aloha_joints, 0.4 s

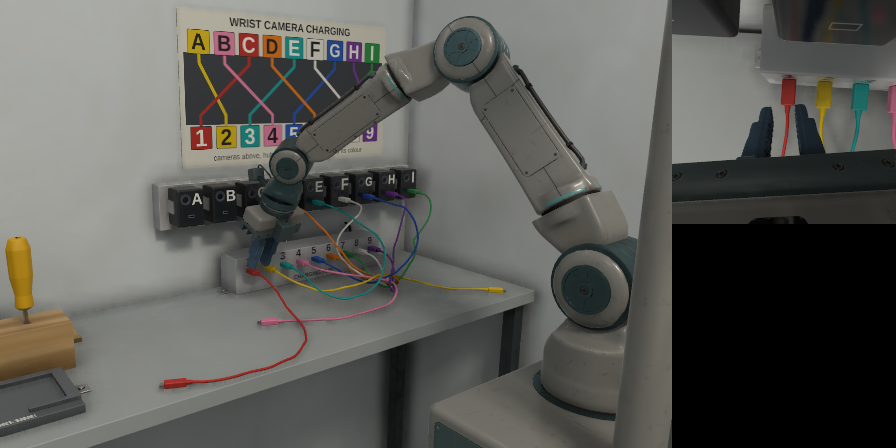R joints -4 33 23 96 -33 32 36, 650 200 79, 42 7 -90, 17 -99 0, 22. Torso joints 457. Camera -347 766 401, 78 -59 -21, -60 -80 2
[-0.069, 0.572, 0.394, 1.681, -0.582, 0.554, 0.637, 0.20, 0.457]

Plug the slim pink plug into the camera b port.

[0.095, 0.476, 0.589, 1.845, -0.505, 0.499, 0.333, 0.20, 0.457]
